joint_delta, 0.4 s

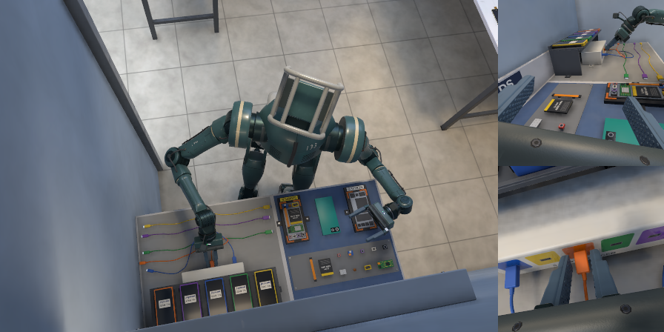R joints 29 50 -33 109 -139 58 23, 556 -252 905, 70 21 -68, 29 -96 0, 24. L joints -16 25 42 116 115 -83 97, 349 320 1000, 55 -83 -7, -80 -50 -35, 110. Torso joints 390. Base. Camera 690 -162 2515, -33 0 -94, -13 99 5

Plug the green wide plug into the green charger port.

R502529515540534519499500 B500500500
